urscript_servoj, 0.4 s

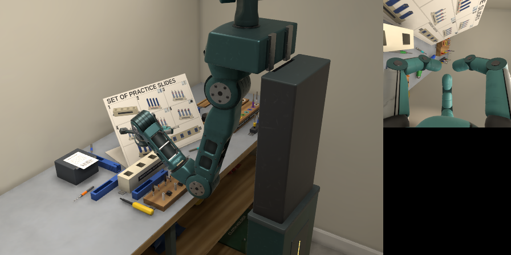R joints -12 7 130 -34 -107 80, 454 -126 198, 32 -91 -27, -37 -38 85, 22, tips 0 -19 137, 17 10 136, -17 10 136. Torso joints 714. Base. Camera -495 912 922, 54 -70 -46, -80 -60 -2
servoj([-0.2052, 0.1215, 2.2657, -0.5986, -1.8660, 1.3890])
rq_move(217)
set_thumb([0.000, -0.019, 0.137])
set_index([0.017, 0.010, 0.136])
set_middle([-0.017, 0.010, 0.136])
set_torso([0.714])
set_base([0.000, 0.000, 0.0000])

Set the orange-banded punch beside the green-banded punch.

servoj([-0.3135, 0.2605, 2.0353, -0.4211, -1.7791, 2.0408])
